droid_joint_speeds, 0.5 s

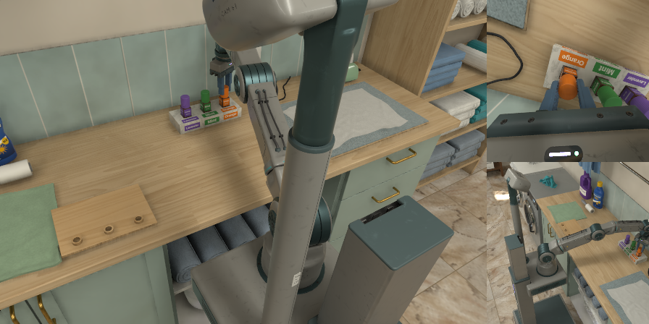R joints 15 62 -3 32 2 86 141, 739 -187 105, 0 0 -100, -40 92 0, 29. Torso joints 522. Base. Camera -323 397 778, 64 -41 -64, -51 -86 4

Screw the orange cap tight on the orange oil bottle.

[0.00, -0.02, 0.00, 0.03, 0.00, -0.02, 0.01, 0.60, 0.000, 0.000, 0.000, 0.000]
